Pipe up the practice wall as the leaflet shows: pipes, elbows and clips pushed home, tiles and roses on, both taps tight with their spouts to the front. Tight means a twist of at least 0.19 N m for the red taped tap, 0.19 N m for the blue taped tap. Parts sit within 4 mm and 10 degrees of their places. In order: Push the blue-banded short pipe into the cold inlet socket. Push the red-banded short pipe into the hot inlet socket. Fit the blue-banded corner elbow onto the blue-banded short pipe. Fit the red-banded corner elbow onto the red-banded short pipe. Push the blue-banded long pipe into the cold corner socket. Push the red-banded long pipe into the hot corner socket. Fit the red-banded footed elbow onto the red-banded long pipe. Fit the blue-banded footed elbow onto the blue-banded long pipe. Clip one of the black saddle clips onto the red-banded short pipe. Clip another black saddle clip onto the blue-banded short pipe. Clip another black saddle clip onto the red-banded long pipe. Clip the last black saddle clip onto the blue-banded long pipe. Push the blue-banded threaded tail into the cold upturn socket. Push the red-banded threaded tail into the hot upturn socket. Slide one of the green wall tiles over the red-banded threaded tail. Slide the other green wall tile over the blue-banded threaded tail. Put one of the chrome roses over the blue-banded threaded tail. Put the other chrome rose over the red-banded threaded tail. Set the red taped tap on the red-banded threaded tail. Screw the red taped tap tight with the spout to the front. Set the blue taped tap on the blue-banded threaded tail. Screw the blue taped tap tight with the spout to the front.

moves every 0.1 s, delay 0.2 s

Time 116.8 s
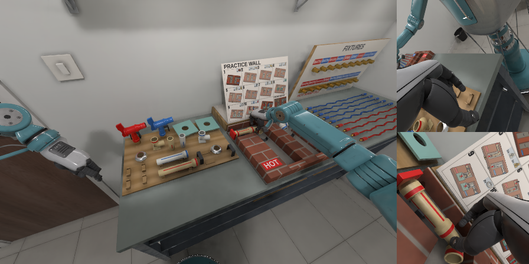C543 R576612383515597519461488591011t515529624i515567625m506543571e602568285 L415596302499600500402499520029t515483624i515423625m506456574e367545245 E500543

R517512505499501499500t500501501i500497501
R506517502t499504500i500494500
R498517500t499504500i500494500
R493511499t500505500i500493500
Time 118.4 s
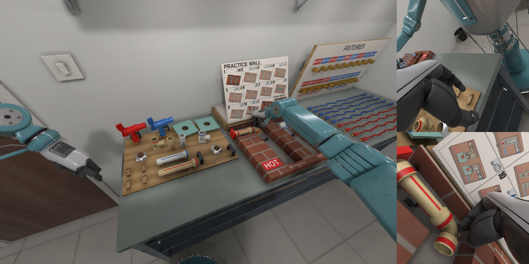C543 R580618386519598508466500594000t510541623i518548625m506544570e594566290 L415596302499600500402499520029t515483624i515423625m506456574e366545245 E500543

R510496500m500500497
R509485500t505508498i501492497m500500497e508490500
R503475499t506507499i501494498
R499472499t505504499i500498499m500500501
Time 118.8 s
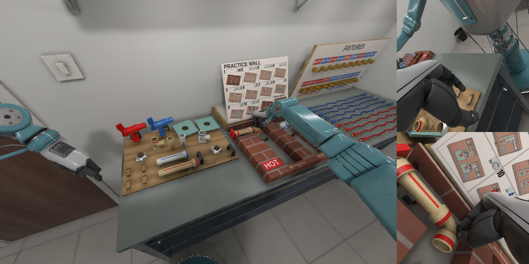C543 R582617386519598507466500594000t510541623i517548625m506544566e595566290 L415597302500600500402500520029t515483624i515423625m506456574e367545245 E500543

R499476499t505498500i499506501m500500506
R500485500t504495500i498511501m500500509
Rt504496500i498513501m500500506
Ri499508500m500500504
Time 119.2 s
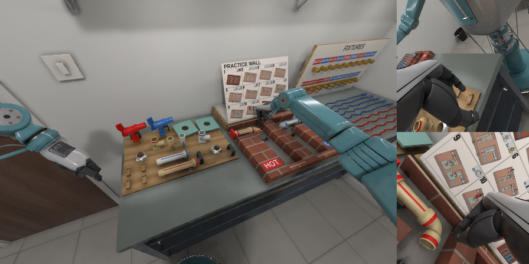C543 R583607386519598508466499594000t511539624i517548624m506543567e598561290 L415596302500600500402500520029t515483624i515423625m506456574e367545245 E500543

hold
R500502500t500503500i500497500
R502510500t500505500i500495500
R504519500i500495500
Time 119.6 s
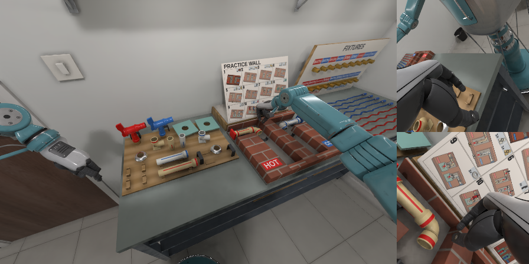C543 R583605386519598508466500594001t515535624i516559625m506543574e598560290 L415596302499600500402499520029t515483624i515423625m506456574e367544245 E500543

R503522500t500504500i501495500
R501520499t500504500i500496499
R500518499t500501500
R498515500t501504499i501494498m500500499
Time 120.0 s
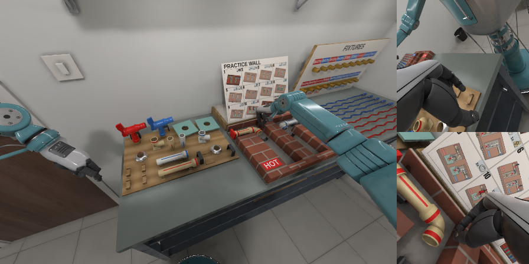C543 R584612386519598507466500594000t515540624i516554626m506543574e597563290 L415596302499600500402499520029t515483624i515423625m506456574e366544245 E500543

R495509500t501508497i502490497m500500497
R493504499t501512496i502487496
R493501499m500500497
R493500501i502487495m500500497
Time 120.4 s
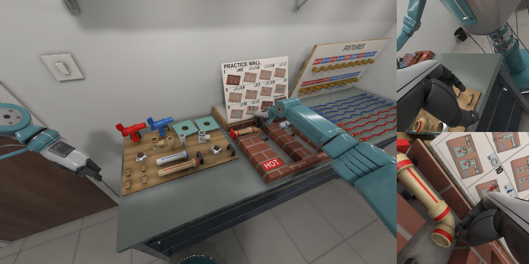C543 R583618386519598507466500594000t515541624i517552625m506543573e596565290 L415596302499600500402499520029t515483624i515423625m506456574e367544245 E500543

R493500502t504510497i502490497m500500497
R493500502t504510497i502492497m500500497
R495501500i501492497m500500497
Rt502503500i499500500m500501499
